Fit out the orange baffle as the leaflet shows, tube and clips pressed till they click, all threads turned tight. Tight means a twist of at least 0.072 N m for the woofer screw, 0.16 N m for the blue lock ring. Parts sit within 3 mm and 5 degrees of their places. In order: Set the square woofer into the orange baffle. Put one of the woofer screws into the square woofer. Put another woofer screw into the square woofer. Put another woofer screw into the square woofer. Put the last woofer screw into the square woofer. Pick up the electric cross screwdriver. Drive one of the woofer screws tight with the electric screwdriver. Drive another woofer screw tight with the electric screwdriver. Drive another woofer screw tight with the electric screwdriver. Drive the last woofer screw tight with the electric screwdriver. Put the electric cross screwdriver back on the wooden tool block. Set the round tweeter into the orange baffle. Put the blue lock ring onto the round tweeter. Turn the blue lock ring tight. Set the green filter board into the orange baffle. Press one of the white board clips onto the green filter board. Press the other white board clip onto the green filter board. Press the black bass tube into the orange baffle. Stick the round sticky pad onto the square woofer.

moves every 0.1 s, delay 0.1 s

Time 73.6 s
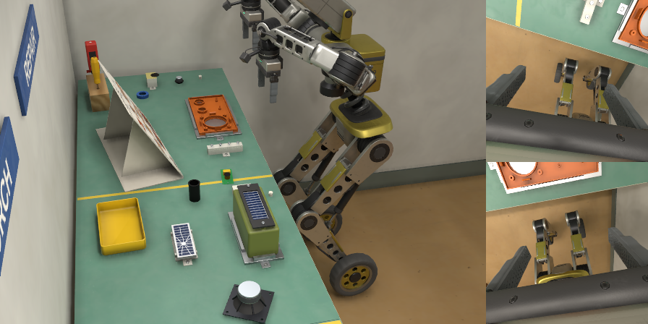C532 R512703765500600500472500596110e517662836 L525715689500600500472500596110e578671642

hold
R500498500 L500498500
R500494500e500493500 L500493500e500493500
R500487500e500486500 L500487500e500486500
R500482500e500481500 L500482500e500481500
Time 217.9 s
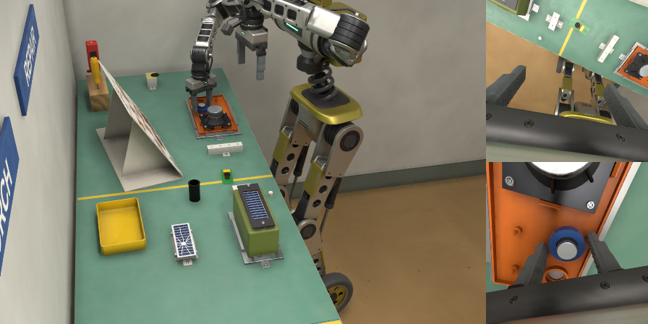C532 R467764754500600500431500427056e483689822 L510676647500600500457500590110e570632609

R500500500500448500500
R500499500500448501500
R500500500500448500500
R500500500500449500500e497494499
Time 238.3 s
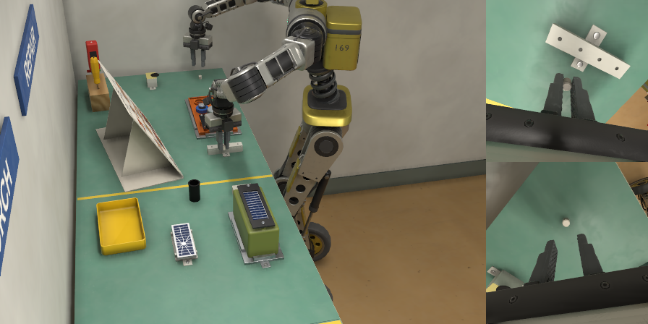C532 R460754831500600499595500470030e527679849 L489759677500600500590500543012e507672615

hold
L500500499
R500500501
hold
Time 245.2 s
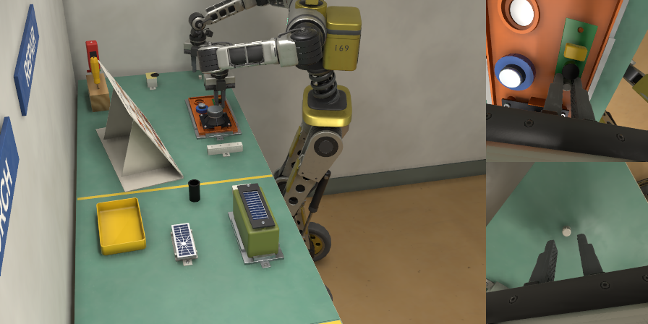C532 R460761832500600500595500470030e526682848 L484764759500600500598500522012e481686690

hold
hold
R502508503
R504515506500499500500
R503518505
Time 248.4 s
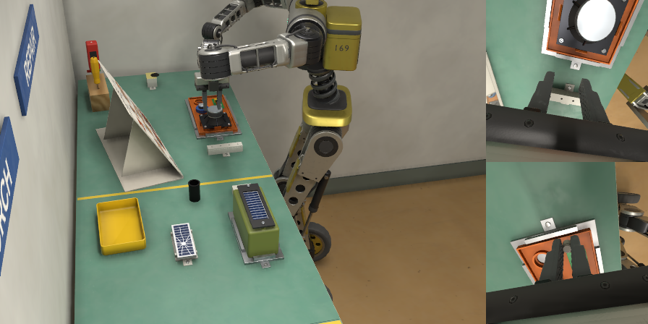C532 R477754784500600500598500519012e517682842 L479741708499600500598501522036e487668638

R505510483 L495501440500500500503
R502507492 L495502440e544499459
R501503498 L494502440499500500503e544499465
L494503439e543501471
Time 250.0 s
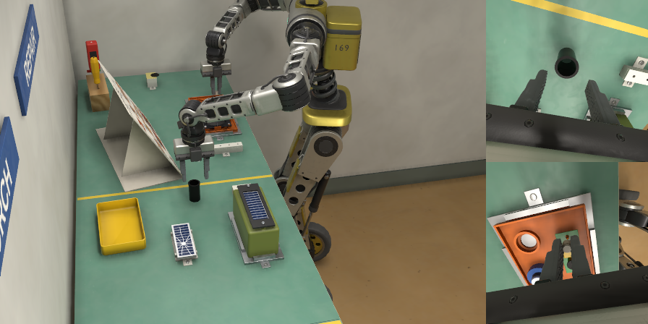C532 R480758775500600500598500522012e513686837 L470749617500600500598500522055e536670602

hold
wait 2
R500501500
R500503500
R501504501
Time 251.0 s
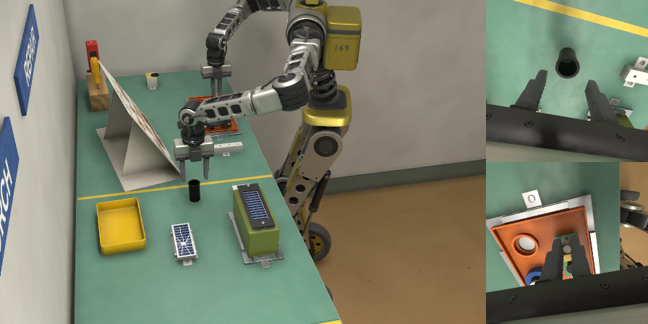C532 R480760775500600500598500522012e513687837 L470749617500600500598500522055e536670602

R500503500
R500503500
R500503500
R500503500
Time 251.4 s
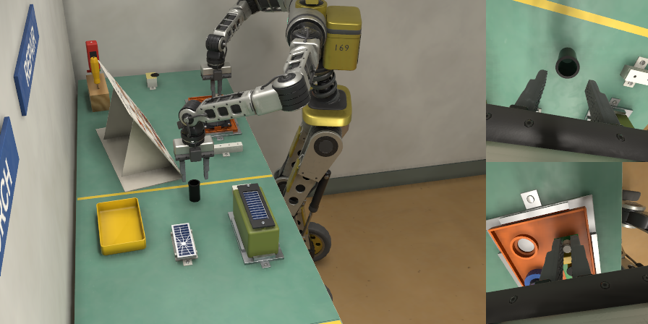C532 R480762776500600500598500522012e514687836 L470749617500600500598500522055e536670602

R500503500
R500503500
R500503500
R500503500
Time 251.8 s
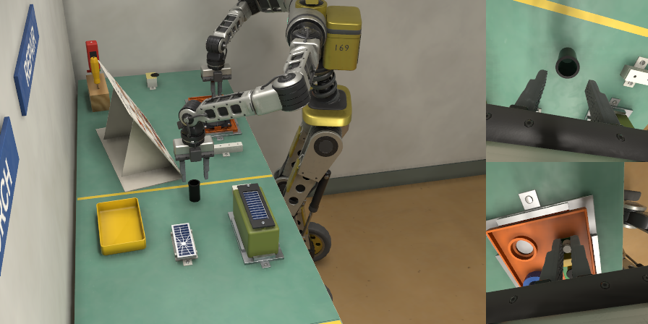C532 R480763775500600500598500522012e514688836 L470749617500600500598500522055e536670602

R500504500
R500500500
hold
hold
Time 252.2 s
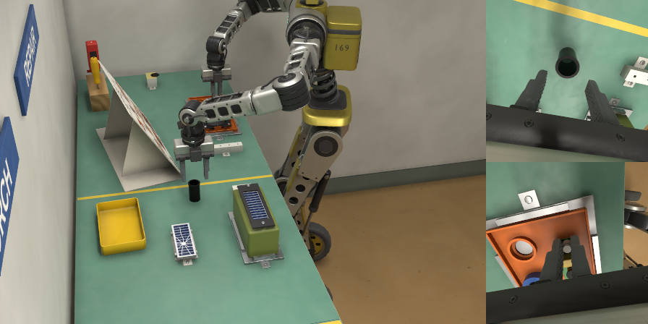C532 R480763775500600500598500522012e513688836 L470749617500600500597500522055e536670602

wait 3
R500502500
R500503500
R500505500
R500507500
R500508500
R500510500
R500511500
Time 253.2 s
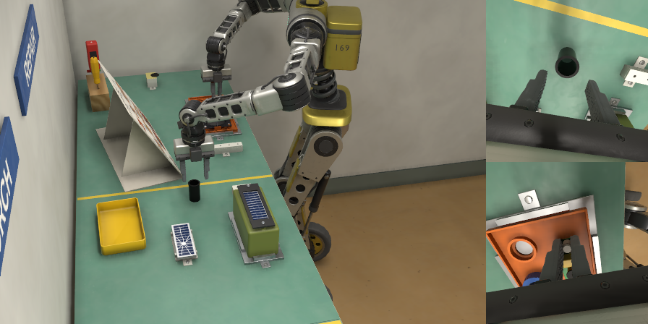C532 R480764775500600500598500522012e513688836 L470749617500600500597500522055e536670602

R500512501
hold
hold
R500507501
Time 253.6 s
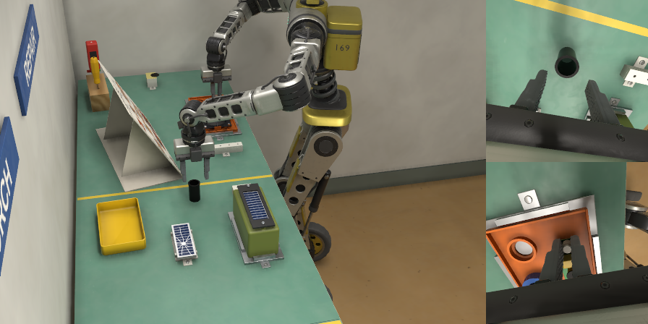C532 R480764775500600500597500522012e513688836 L470749617500600500598500522055e536670602

R500503501
R500500501
R500498500
hold
R500497500
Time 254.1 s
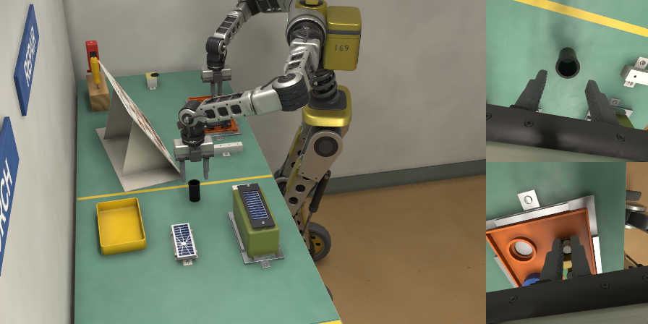C532 R480764775500600500598500522012e514689836 L470749617500600500597500522055e536670602

hold
hold
hold
R500500500
R500502500500500500510
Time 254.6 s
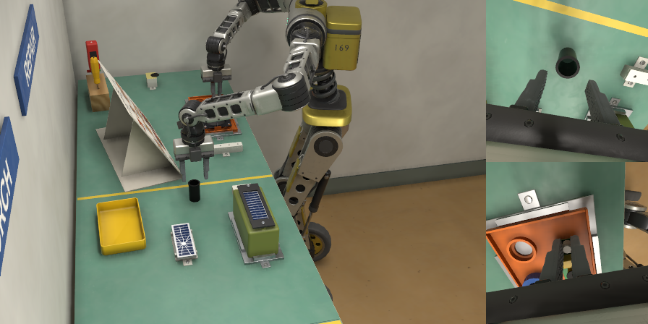C532 R480763775500600500598500522012e514688836 L470749617500600500597500522055e536670602

R500501500500500500509
R501499500 L500501500
R500492500 L498507504
R500486500 L497514507500501500500
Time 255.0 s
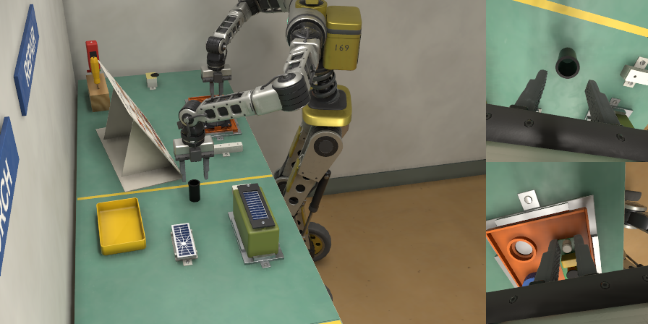C532 R480763775500600500598500522021e514688836 L470750617500600500597500522055e536670602

R500483500 L497519507
R500484500 L498522505
R500491501 L500521502
L500517500
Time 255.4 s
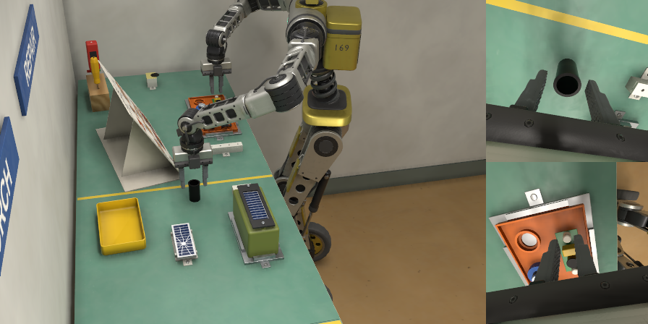C532 R480756775500600500598500522021e514685837 L469758619500600500598500521055e532671603

L500510500
hold
hold
L500499500500500500460
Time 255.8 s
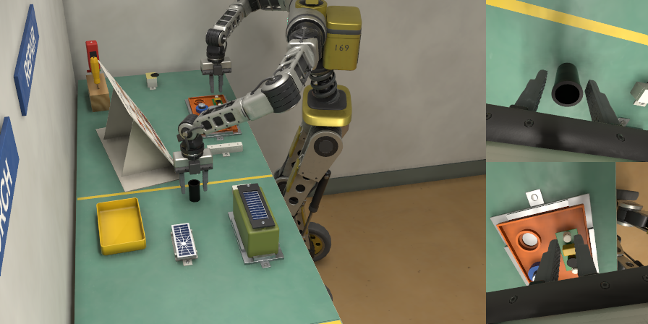C532 R480756776500600500598500522021e514685837 L469762619500600500598500521055e530672603

L500500500500500500460
L500500500500500500460
L500500500500500500490
L500500500500500500490
L500500500500500500490
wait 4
R491498507499500503500 L499492504
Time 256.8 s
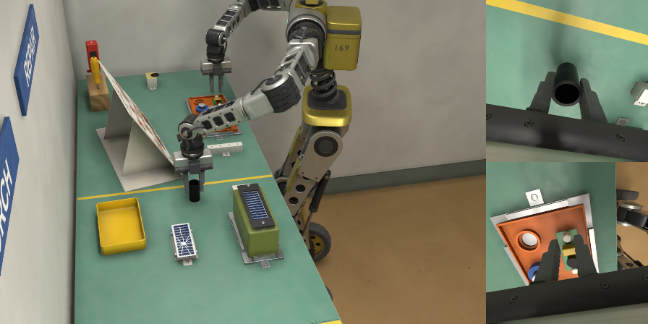C532 R480756775500600500598500522021e514685837 L469762619500600500598500521033e530672603

R480495515498500507500 L498485511
R469491525497500511500 L495483526
R459489533497500514500 L492485542
R453487538496500517500 L490487552
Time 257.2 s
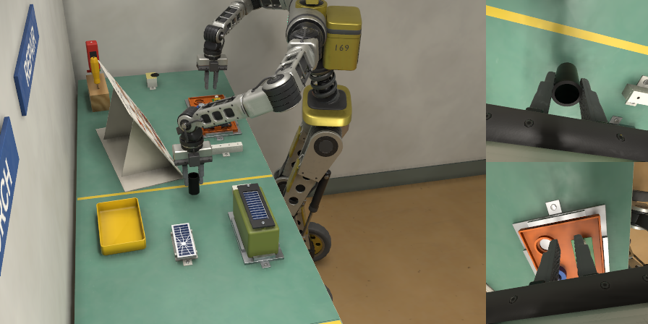C532 R472754782490599497597510522021e517683841 L468757625500600500598500521033e529671603

R451486539496500518503 L489489555e470499512
R451486539496501518500 L490491556e465496516
R450487539496501518500 L491492557e465498519
R450489540496500518500 L492493557e465502522
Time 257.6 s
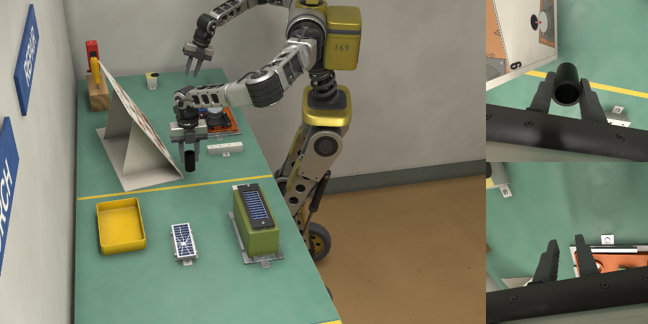C532 R451748799465593492591536520024e525681847 L464752649500600499598500521033e517671609

R451492540496500518500 L493494558e464502526
R456501536497500516500 L494494558e464501530
R463509530497500513500 L494494557e465499533
R476517519498500507500 L495494557
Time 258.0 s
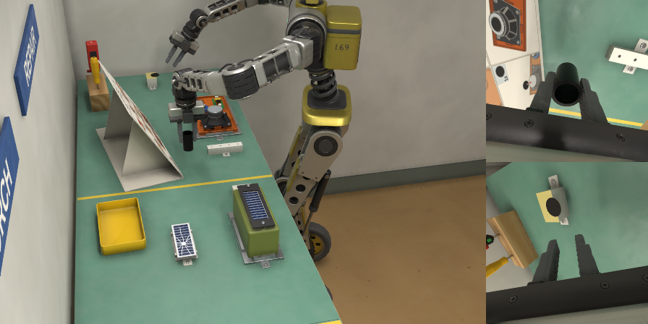C532 R430745816443581487579559518024e527682848 L461749675500600499598500521033e501671620

R488519510 L496494557
R496512503 L498494558
L499496558
L500496558e478501547
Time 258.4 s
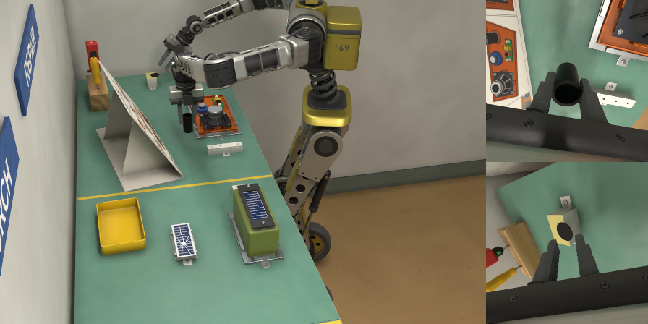C532 R423752822438577485575564517024e524686845 L459746703501600499598500521033e485672642

L501496558e481499550
L502497558e485500551
L503498557
L503498557
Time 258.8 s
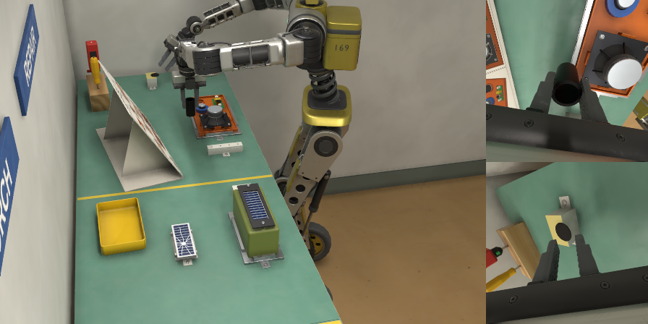C532 R423752822438577486575564517024e524687845 L459745726501600499598499521033e479672659

L505500558
L506502558
L506505556e508507554
L505509550e511506552
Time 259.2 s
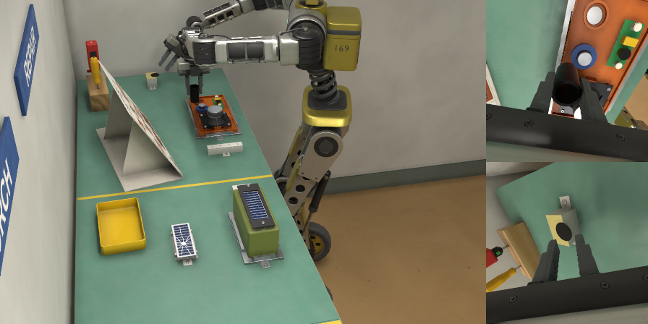C532 R423752822438577486575564517024e524687845 L462745751501600499598499521033e478675683

L504513542
L502515528
L501515515
L500510506
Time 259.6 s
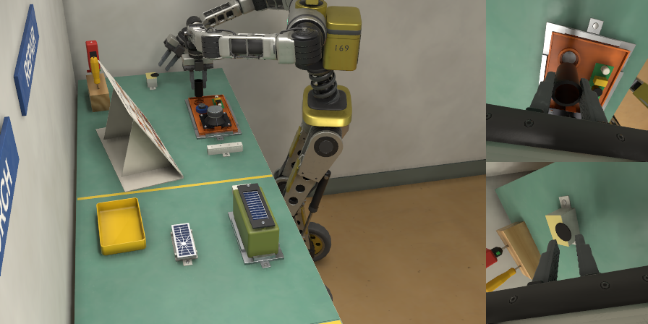C532 R423752822438577485575564517024e524686845 L464750770501600499598499521033e484679703

hold
hold
hold
L499501500
L499503500
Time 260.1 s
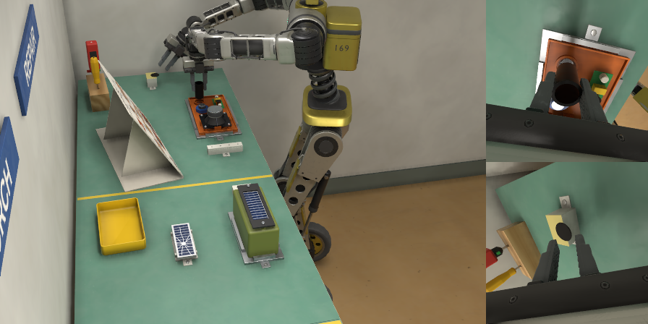C532 R423752822438577486575564517024e524686845 L464752771500600500598500521033e485681705

L500504500
L500504500
L500505500
L500505500
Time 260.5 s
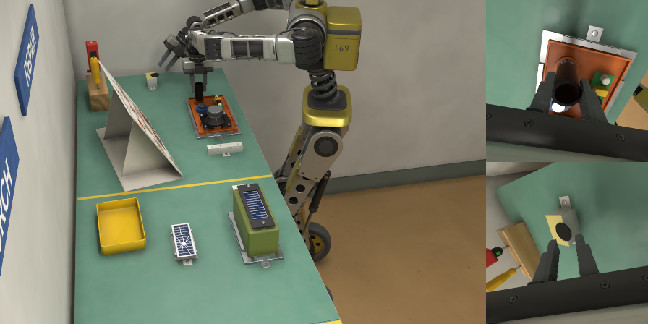C532 R423752822438577486575564517024e524686845 L463754772500600500598500521033e485682705

L500504500
L499504500
L499504500
L500503500
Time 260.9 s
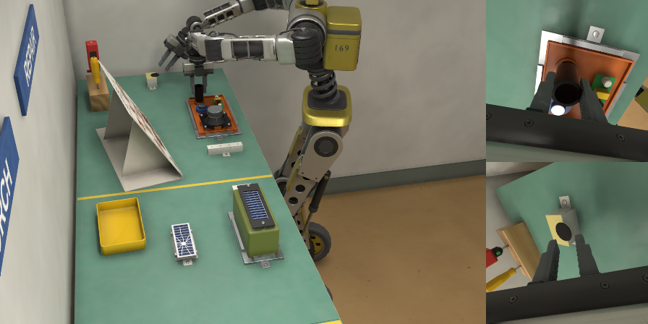C532 R423752822438577486575564517024e524686845 L463756772500600500598500521033e486683706

L500503500
L500503500
L500503500
L500503500
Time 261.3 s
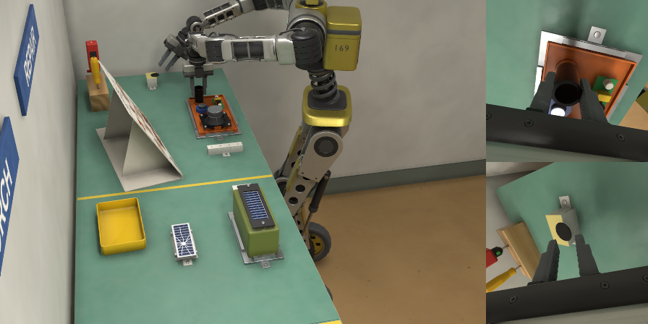C532 R423752822438577486575564517024e524686845 L463757772500600500598500521033e486684706

L500503500
L500503500
L500504500
L500504500
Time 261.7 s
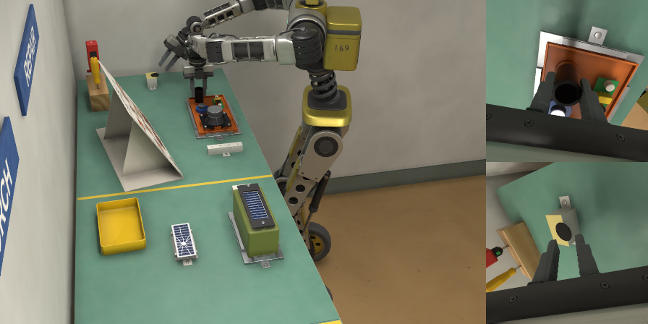C532 R423752822438577486575564517024e524686845 L463759772500600500598500521033e486685706

L500500500
hold
hold
hold
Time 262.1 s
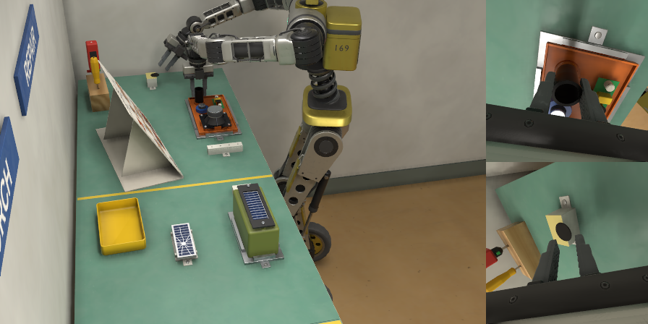C532 R423752822438577486575564517024e524687845 L463759772500600500598500521033e486685706

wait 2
L500502499
L500503499
L500505500
L500506500
L500508499
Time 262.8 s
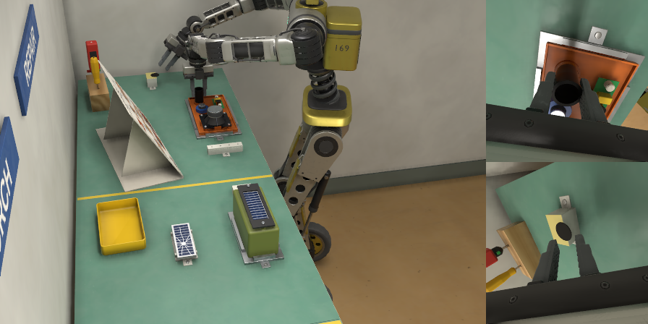C532 R423751822438577486575564517024e524686845 L463759772500600500598500521033e486685706

L500510499
L500511499
L500512500
hold
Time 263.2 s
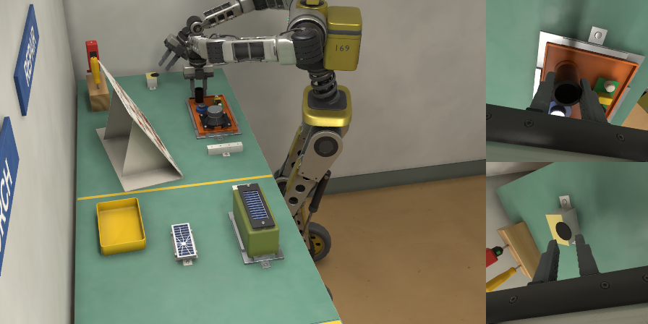C532 R424751822438577486575564517024e524686845 L463759772500600500598500521033e487685706

hold
L500508499
L500504499
L500501499
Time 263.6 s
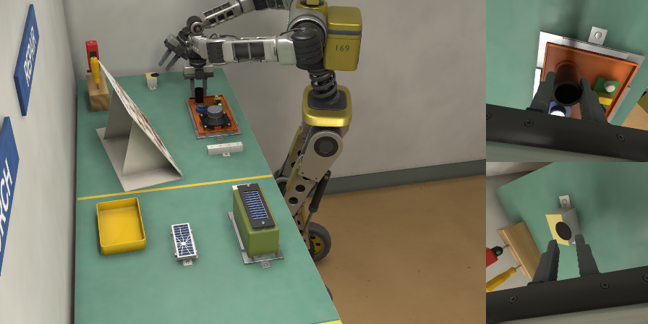C532 R424752822438577486575564517024e524687845 L463759772500600500598500521033e486685706

L500499500
L500498500
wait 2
L500499500
L500501500500500499511
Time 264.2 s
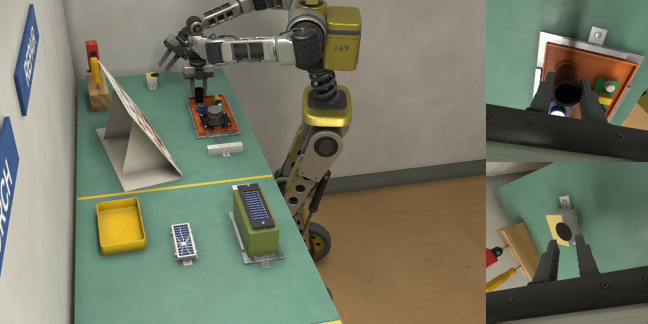C532 R423752822438577485575564517024e524686845 L463759772500600500598500521033e486685706

hold
R500501500 L500499499
R496505499 L500494500
R492509498500499500500 L500488500
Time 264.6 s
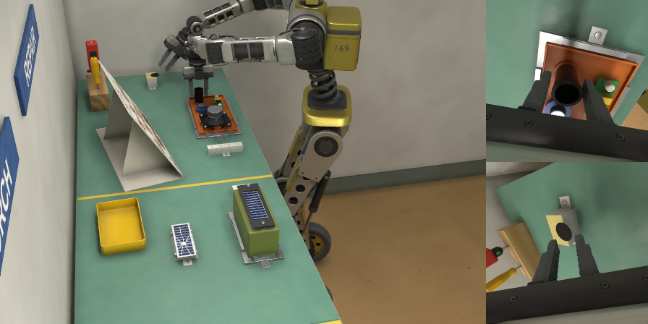C532 R423752822438577486575564517024e524686845 L463759771501600500598499521044e486685706

R489512497 L500481500
R488514497 L500477500
R489513497 L500480500
R492510498 L500486500
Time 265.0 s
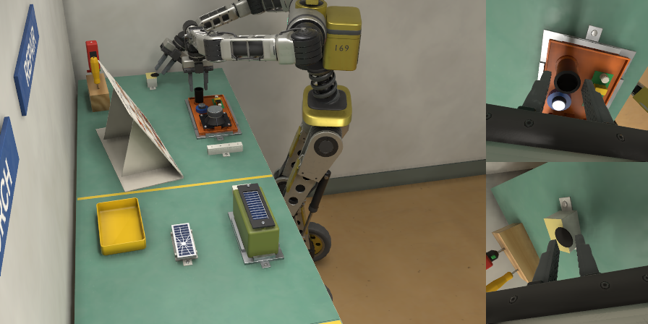C532 R419757821438577485575564517024e520690841 L463751772501600500598499521044e485681704

R496505499 L500493500
hold
hold
R500500501500500500497
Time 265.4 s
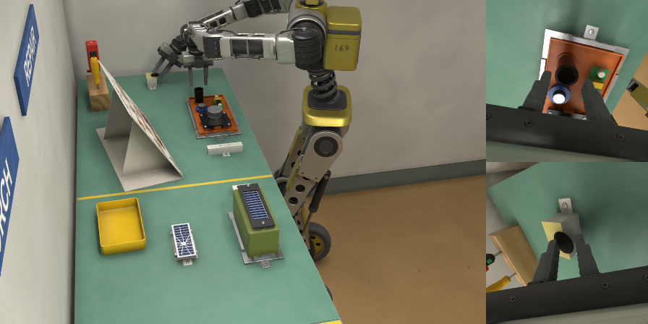C532 R417759820438577485575564517024e518691839 L463747772501600500598499521044e484679704

hold
R500500500500500500491
R501499500
R501497500500500501488
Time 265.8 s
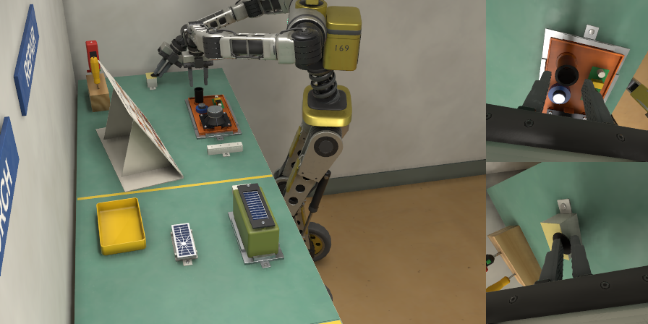C532 R417760820438577485575564517012e518691839 L463747772501600500598499521044e484679704

R501498500
R499501500
hold
hold
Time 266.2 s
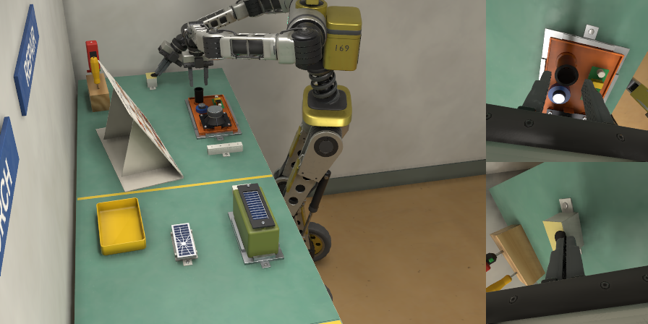C532 R417758820438577485575564517002e518691839 L464747772501600500598499521044e484679704

hold
hold
R499499500501500495500
R499498500502500490500
R498498500503500488500
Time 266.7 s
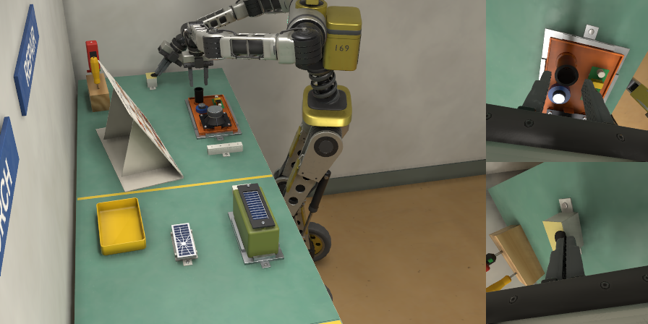C532 R417758820440579485577562517002e517690839 L464747772501600500598499521044e484679704

R498497500503500487500
R498497500503500487500
R498496500503500488500
R498495500503500491500
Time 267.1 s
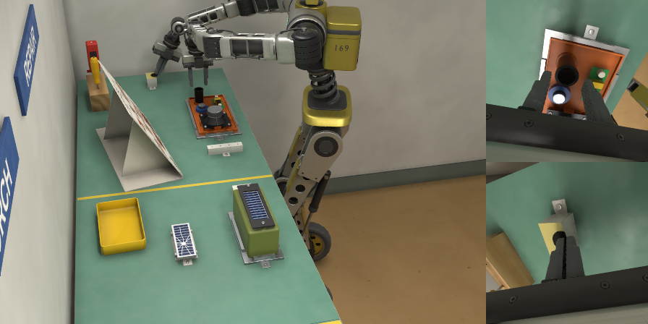C532 R417758820461591490589541520002e507688829 L463747772501600500598499521044e484679704

R498494500502500494500
R498492500501500497500
R498490500
R498488499500500503500
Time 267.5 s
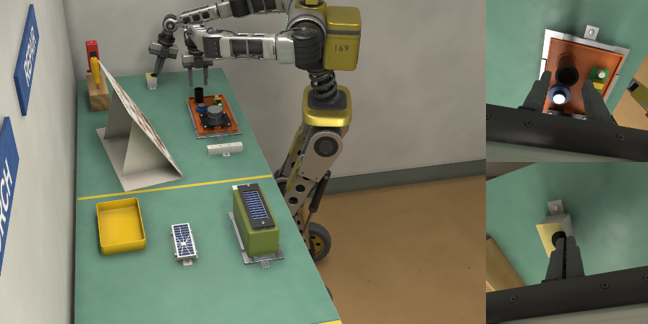C532 R417757820470595492593531521002e504687825 L463747772501600500598499521044e484679704

R502493500499500502500
R501492501499500503500
R500490500499500504500
hold
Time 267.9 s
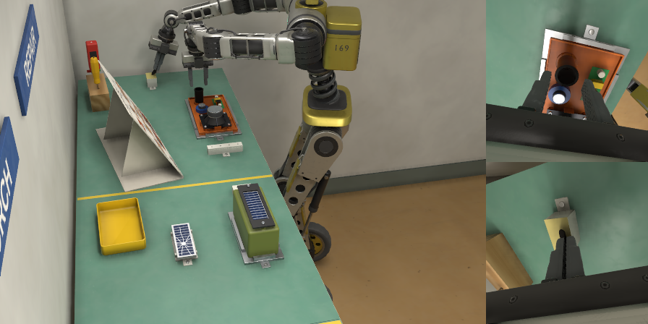C532 R417752820466593491591536521002e506685829 L463747772501600500598499521044e484679704

R501499500
hold
R500500500
R501500499 L500500498
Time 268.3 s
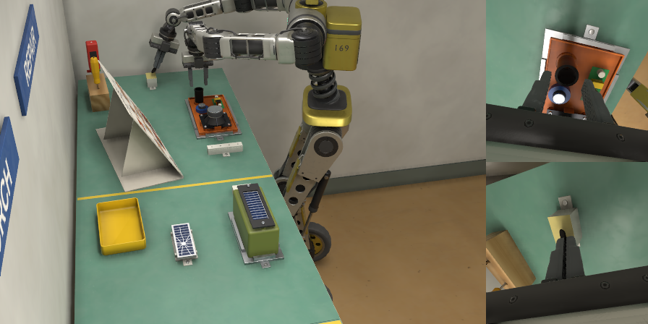C532 R417751820463593491590538521002e507684831 L463747772501600500598499521044e484679704

R505499491 L500499489
R512498483 L500498477
R521495471501500499500 L499496462
R528493461 L498495450500500500503
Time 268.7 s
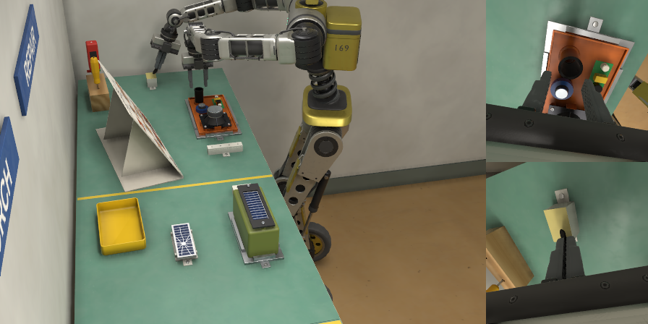C532 R419750816463593491590538521002e509683833 L463747766501600500598499521044e482679698

R532493455500500498500 L496495443e490490444
R533493453500500497500 L495495440
R534493453 L492495439
R534491452500500498500 L488495439
